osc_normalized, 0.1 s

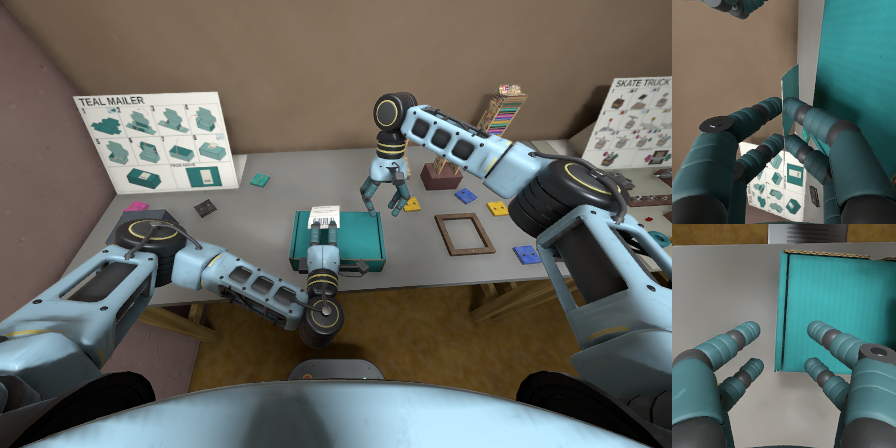R 490 -119 967, -34 0 -94, -6 100 2, 38, tips 19 -27 131, 19 27 131, -19 27 131, -19 -27 131. L 428 25 966, 98 0 -18, -18 0 -98, 0, tips 18 5 132, 19 -8 132, -19 -6 131, -19 8 131. Base. Head 0 54. Camera 127 -1 1406, 58 0 -81, 0 -100 0

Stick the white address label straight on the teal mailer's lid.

[0.000, 0.000, 0.000, 0.000, 0.000, 0.000, 0.33, 0.000, 0.000, 0.000, 0.000, 0.000, 0.000, 0.000, 0.000, 0.000, 0.000, 0.000, 0.000, -0.011, -0.029, 0.003, 0.000, 0.000, 0.000, 0.99, 0.000, 0.000, 0.000, 0.000, 0.000, 0.000, 0.000, 0.000, 0.000, 0.000, 0.000, 0.000, 0.000, 0.000, 0.000, 0.000, 0.000]
